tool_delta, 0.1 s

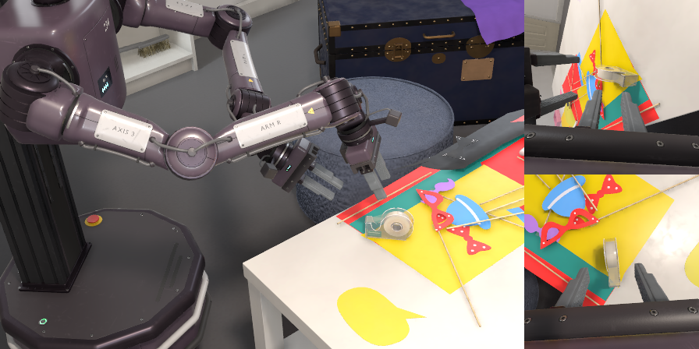R 186 888 1202, 39 91 -10, -24 0 -97, 60. L 85 910 1223, 80 55 -24, -54 84 7, 25. Camera 1029, -4 58 82, 100 7 0

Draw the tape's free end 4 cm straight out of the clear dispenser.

R493500517 L499515510
